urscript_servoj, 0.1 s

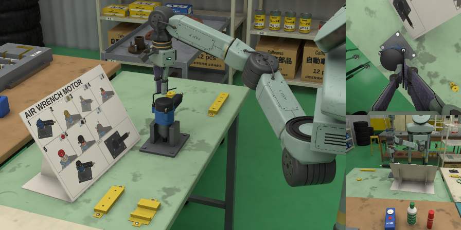R joints 65 110 -80 56 -76 109 -53, 730 -353 196, -1 4 -100, 74 -67 -3, 3. Torso joints 573. Base. Camera 225 1184 905, 26 -85 -45, -96 -29 -1
servoj([1.1386, 1.9163, -1.4020, 0.9692, -1.3323, 1.9077, -0.9252])
rq_move(250)
set_torso([0.573])
set_base([0.000, 0.000, 0.0000])

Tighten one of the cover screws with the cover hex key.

servoj([1.2080, 1.9311, -1.3979, 1.1023, -1.2666, 1.8671, -0.3123])
rq_move(255)
set_base([0.000, 0.000, 0.0001])
